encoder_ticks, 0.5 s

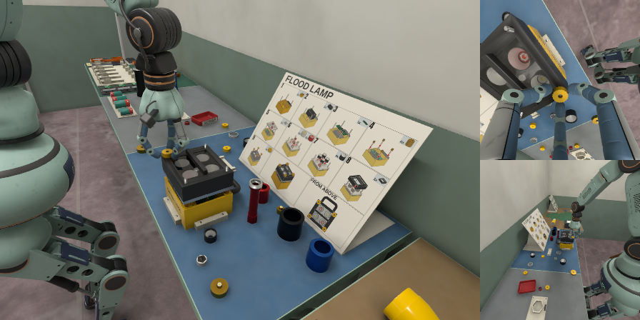R joints 45 14 120 10 40 -168, 270 -287 140, 0 1 -100, -43 90 1, 30, tips 0 -23 146, 20 11 146, -20 12 146. Torso joints 255. Base. Camera 124 -820 459, 46 71 -53, 85 -52 5
2565,2213,3411,2162,2506,131,30,0,-23,146,20,11,146,-20,12,146,255,0,0,2048

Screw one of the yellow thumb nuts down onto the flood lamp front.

2566,2214,3412,2165,2503,358,20,0,-17,146,15,9,146,-14,9,146,255,0,0,2048
